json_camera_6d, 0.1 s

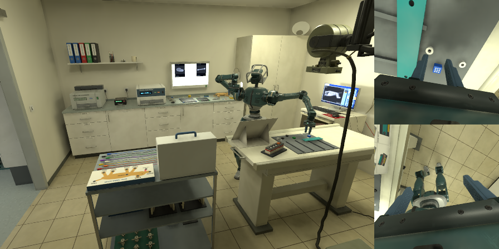R 540 -347 2273, 1 94 34, -77 -20 60, 110. L 1290 84 2094, 0 94 34, -26 -33 91, 37. Base. Camera 876, -1 -94 -34
{"right": {"position": [0.540, -0.347, 2.273], "rotation": [-0.637, 0.268, -0.722, -0.770, -0.204, 0.604], "gripper": 0.110}, "left": {"position": [1.290, 0.084, 2.094], "rotation": [-0.966, 0.093, -0.241, -0.259, -0.331, 0.908], "gripper": 0.037}, "base": [0.000, 0.000, 0.000]}

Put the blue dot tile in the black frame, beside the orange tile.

{"right": {"position": [0.540, -0.347, 2.273], "rotation": [-0.637, 0.269, -0.722, -0.771, -0.204, 0.604], "gripper": 0.110}, "left": {"position": [1.324, 0.081, 2.115], "rotation": [-0.973, 0.085, -0.212, -0.229, -0.337, 0.913], "gripper": 0.037}, "base": [0.000, 0.000, 0.000]}
